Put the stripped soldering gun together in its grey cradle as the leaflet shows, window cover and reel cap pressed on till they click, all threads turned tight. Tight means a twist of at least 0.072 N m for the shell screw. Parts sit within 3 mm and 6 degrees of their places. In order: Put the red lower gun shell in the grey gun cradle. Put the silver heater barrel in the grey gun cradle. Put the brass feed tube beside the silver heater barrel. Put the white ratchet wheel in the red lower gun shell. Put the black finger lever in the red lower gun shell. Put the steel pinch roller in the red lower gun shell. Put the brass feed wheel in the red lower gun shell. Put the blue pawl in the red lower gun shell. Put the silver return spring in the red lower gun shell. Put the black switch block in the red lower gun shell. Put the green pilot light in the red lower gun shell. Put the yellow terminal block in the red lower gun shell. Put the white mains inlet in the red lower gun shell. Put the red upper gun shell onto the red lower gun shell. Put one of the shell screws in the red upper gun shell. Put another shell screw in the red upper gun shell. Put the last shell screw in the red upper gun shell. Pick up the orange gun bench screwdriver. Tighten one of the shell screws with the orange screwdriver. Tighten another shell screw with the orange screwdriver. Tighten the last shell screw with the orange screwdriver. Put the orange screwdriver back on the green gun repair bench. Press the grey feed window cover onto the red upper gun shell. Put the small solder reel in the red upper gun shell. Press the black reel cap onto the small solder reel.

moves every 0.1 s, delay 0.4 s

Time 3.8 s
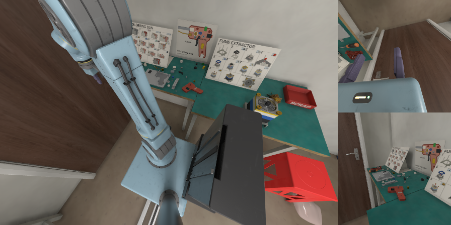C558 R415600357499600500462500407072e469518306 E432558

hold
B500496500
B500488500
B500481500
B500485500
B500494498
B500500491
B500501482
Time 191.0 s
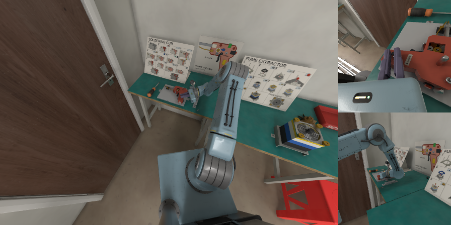C555 R522657399403520488488501599008e572581358 E491555

hold
hold
R500500500
hold
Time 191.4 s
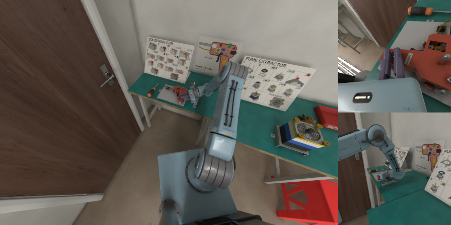C555 R522658399403520488488501599008e573582359 E491555

hold
R500500500500500500510
R500500500500500500505
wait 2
R500499500
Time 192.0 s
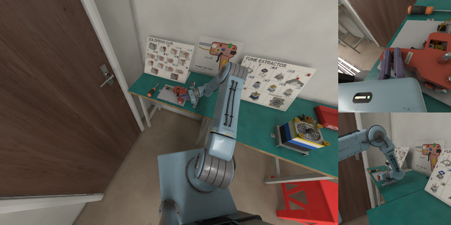C555 R522659399403520488488500599008e573583359 E491555

R500497501
R500494501
R500489501
R503488498501500496500
R507490493503500488500
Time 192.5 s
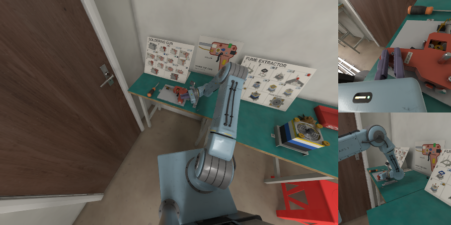C555 R522659399403520488488501599013e573582359 E491555

R513496488505499479500
R519505484507498470500
R523510482508498465505
R523510482508497465500
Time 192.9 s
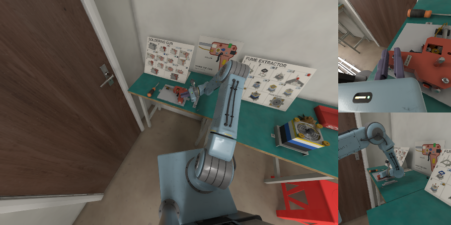C555 R523655399404525489488500599013e570575356 E491555

R525510482508497464500
R526509481508497463500
R527508481507496463500
R528507482506496462500
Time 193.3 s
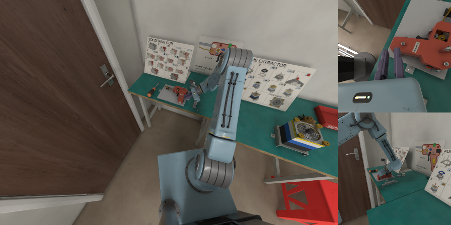C555 R531656392424565492485495599018e557557349 E491555

R527507483505496463500
R525506483505496466500
R519506487504497473500
R510508493502499485500
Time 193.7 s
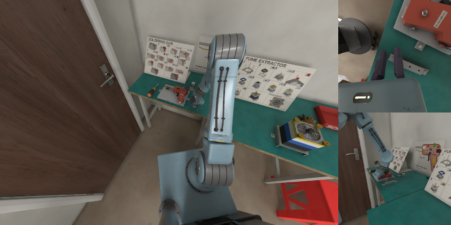C555 R542660384468595498477494597018e538545341 E491555

R504509498501500494500
R502506500
R499502500
R499501500
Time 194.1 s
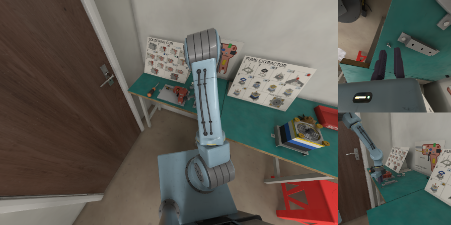C555 R551663378510599504471499596018e521546338 E491555

hold
hold
hold
hold
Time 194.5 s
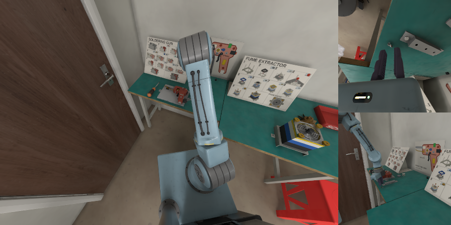C555 R552665378513599505472499596018e520547339 E491555

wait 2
R500503499500494500500
R500505497500487500500
R501506497500486500500
R500507497500487500500
R499509498500492500500
R500510499500497500500
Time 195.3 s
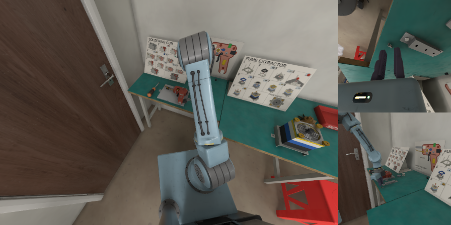C555 R552666377513599506466499594018e522547340 E491555

R501508498
R502504498
hold
hold
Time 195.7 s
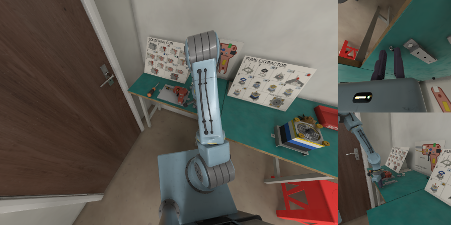C555 R552669376512599508452499588018e526548341 E491555

R500501500500500500494
R500501499
hold
hold
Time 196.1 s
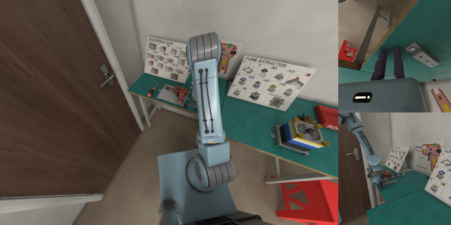C555 R552671376512599508452499587018e527548342 E491555

R500500500500500500488
hold
hold
hold
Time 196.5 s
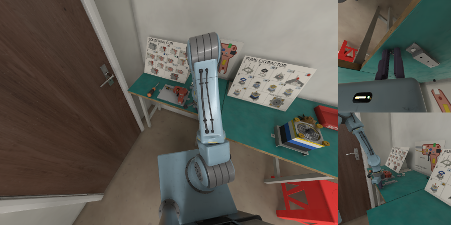C555 R552671375512599508452499587012e527548342 E491555

hold
hold
R500484501
R498468504499501503500
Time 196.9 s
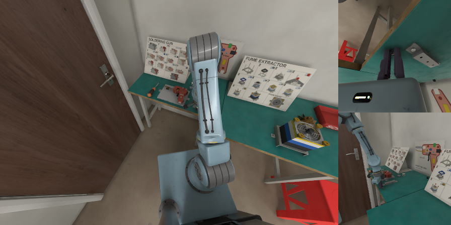C555 R552671375512599508452499587008e527548342 E491555

R489462516497503513500
R480466531495506523500
R475472541494508530500
R471476546493509534500
R471482548491509536500
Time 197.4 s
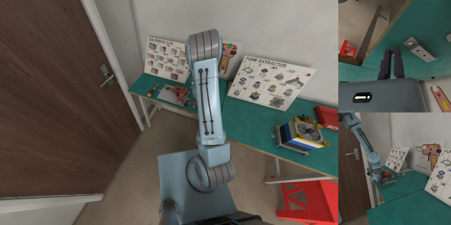C555 R551662377508599507453498588008e528542336 E491555

R471486548490509536500
R471491547490508535500
R472494547489507535500
R473498546488507534500
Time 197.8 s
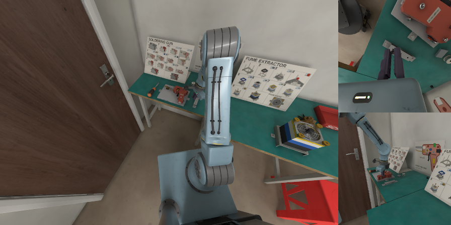C555 R540650394465594498466489594008e543547343 E491555

R475503544488506533500
R482515533491504526500
R489526523493503518500
R494525512497503510500
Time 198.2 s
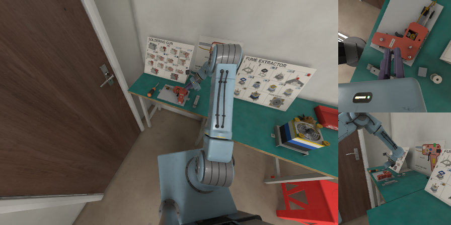C555 R528646414424564491482493598008e556569357 E491555

R497517504
R500508500
R500504500
hold
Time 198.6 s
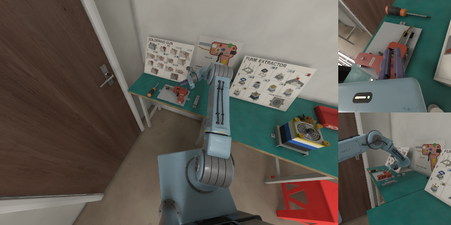C555 R521653427407535488488501599008e561593365 E491555

hold
hold
hold
hold
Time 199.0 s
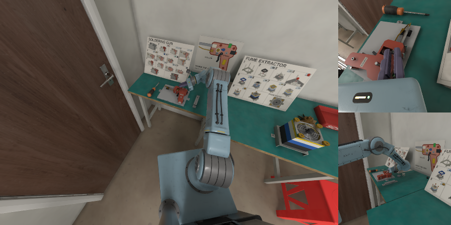C555 R520656427406534490489500599008e561595366 E491555

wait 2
R501501500
hold
R501502500
R500503500
R500504500
R500503500
R500503500
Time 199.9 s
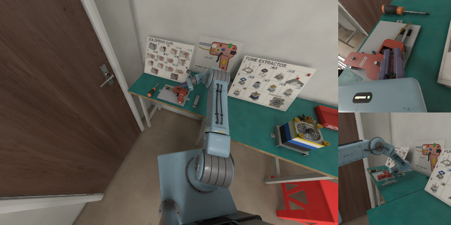C555 R521657427406534490489500599008e561595366 E491555

R500503500
R500503500
hold
hold
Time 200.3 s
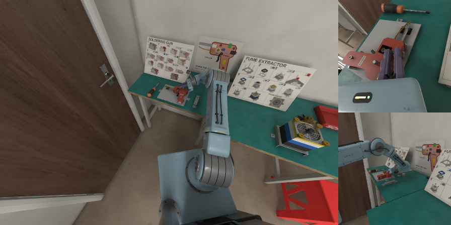C555 R521658428406534490489500599008e562596366 E491555

R500500500500499500510
R500500500500499500505
hold
hold
hold
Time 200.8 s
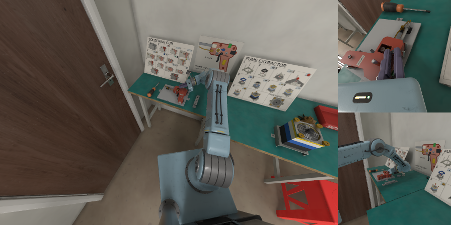C555 R521659428406533489489500599008e562597366 E491555

R500499500
R499497501
R499492501
R499487500
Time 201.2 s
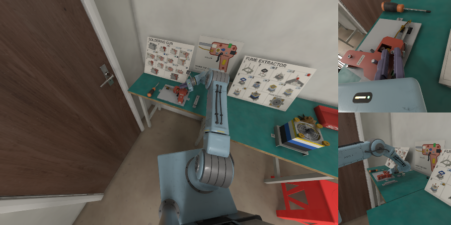C555 R521659428406533489488500599013e562597366 E491555

R498483497500496497500
R496481494501490493530
R491488490503482488500
R488498485505474483500
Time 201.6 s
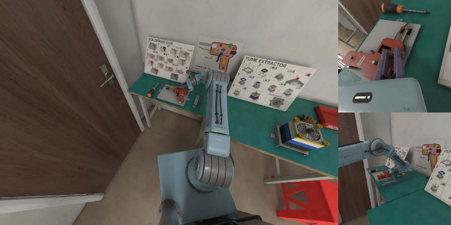C555 R521657428406533489488500599013e561595366 E491555

R487503483505470481500
R488503484505470481500
R488503485504469483500
R489503486504468484500
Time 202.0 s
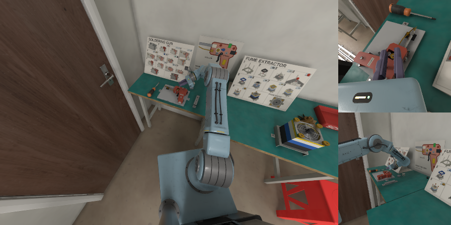C555 R518651424416546473469500595026e554592366 E491555

R489503487504467485500
R489502489503467486500
R489503491502467486500
R489503492502466487500
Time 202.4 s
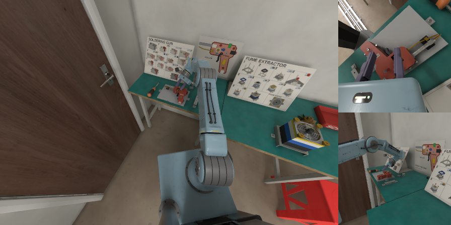C555 R513652418450567446431507572043e540595368 E491555

R490502494501466488500
R490502495500465488500
R488502497499465488500
R489501497498465488500
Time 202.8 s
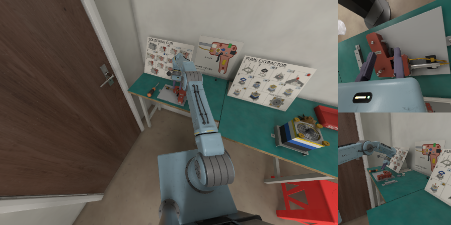C555 R508652413495576436408522533043e523600367 E491555

R489501498497466488500
R488500499497466488500
R487500500496465488500
R487501501496466488500
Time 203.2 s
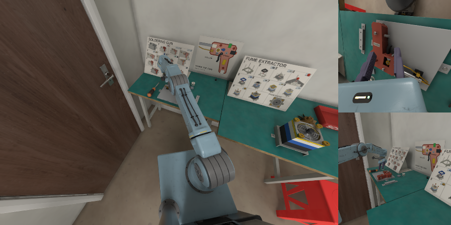C555 R504653412540573445409538485043e506601363 E491555

R486501501495466488500
R485500501494467488500
R484500502494467487500
R484500503494468486500e483487483
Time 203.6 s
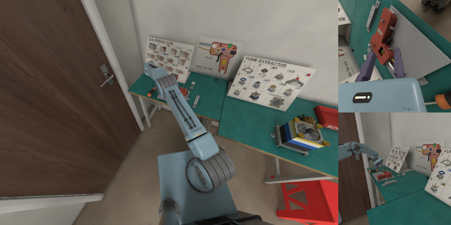C555 R499653411574560471436551442043e493596356 E491555

R483500504494468486500e484488484
R482501505493468485500
R480501504493469484500
R479501505493469484500
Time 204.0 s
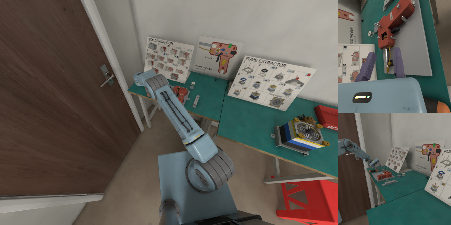C555 R492653412590543507481552417043e483590348 E491555

R478501506493469483500
R478502506494470482500
R478502506495471482500e490496488
R477502506495472482500
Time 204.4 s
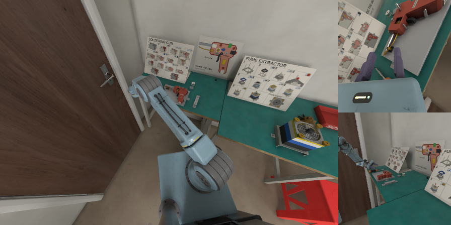C555 R484653414585525546534541415043e476587341 E491555

R479506506495474483500
R481511504496477485500
R489513503497486490500
R496511501499495496500
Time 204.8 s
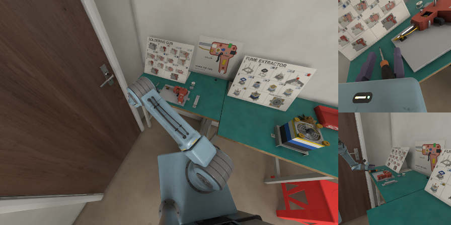C555 R474654417561510578576519438043e471585335 E491555

R500506500
R500502500
R500501500
hold
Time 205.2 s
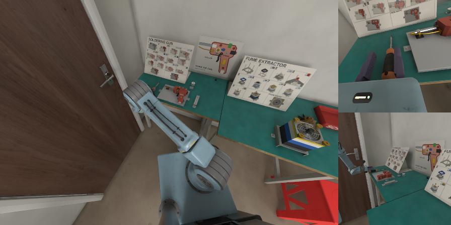C555 R468658418540505592592500460043e468588333 E491555

hold
hold
hold
hold
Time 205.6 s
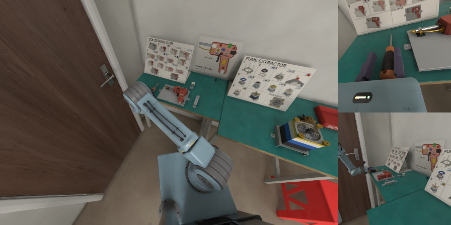C555 R468659418540505592592500460043e468589334 E491555

hold
R499507500
R499514500
R499516500
R499513501
R498510501
R498508501
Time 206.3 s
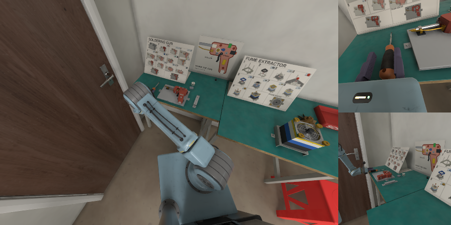C555 R468662418540505592592500460043e467591334 E491555

R498503501500500501500
hold
hold
R500501500500500500460
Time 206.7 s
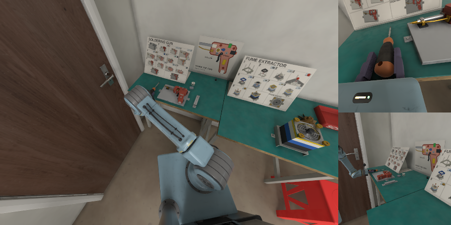C555 R467667419540505592592500460043e466596335 E491555

R500501500500500500460
R500500500500500500460
R500500500500500500466
hold
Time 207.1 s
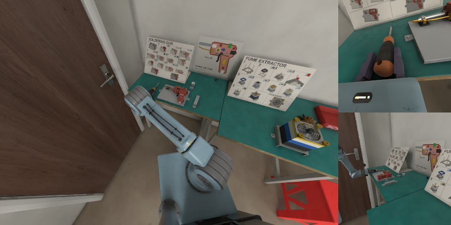C555 R467667419540506592592501460042e466596335 E491555

hold
hold
hold
R500484500e506483500
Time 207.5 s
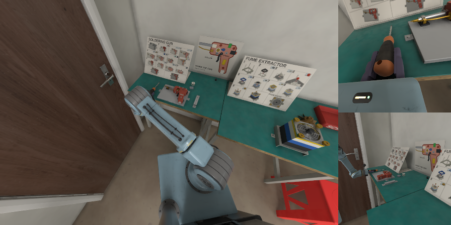C555 R466667419540506592592501460033e466596335 E491555

R503468499498500500500e508468497
R513457496492500503500e517446494
R522457493485500506500
R530453491481501508500
R532455490480501508500
R534456490478500509500
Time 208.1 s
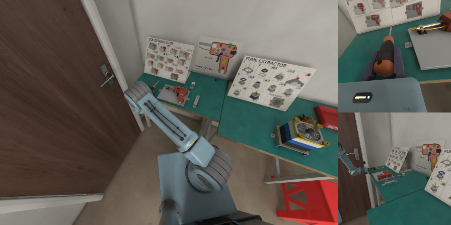C555 R469656418539511591592500461033e470583333 E491555

R536458492477500509500
R537462495478500509500
R535468497480500509500
R533472499481500508500
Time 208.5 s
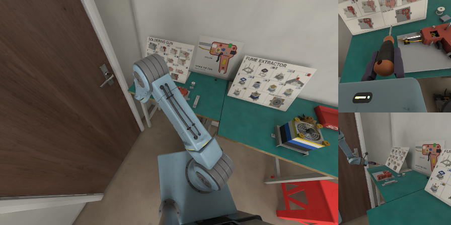C555 R482637414536542583592499461033e492553330 E491555

R532476500481500508500
R532479501482500508500
R533481503482500508500
R536484504481500508500
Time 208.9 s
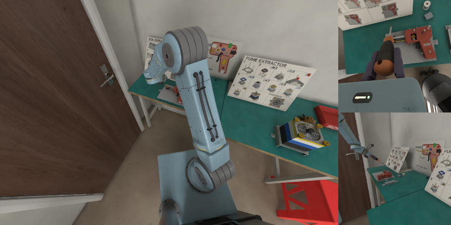C555 R497623411529569566592499461033e514536325 E491555

R537487505480499508500
R539490505479499509500
R544492507476500511500
R545498508476500511500
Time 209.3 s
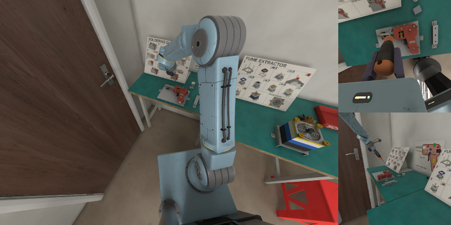C555 R512615412520587545592498462033e533533325 E491555

R539509507480499509500
R528518504486500506500
R513518502493500503500
R504512501
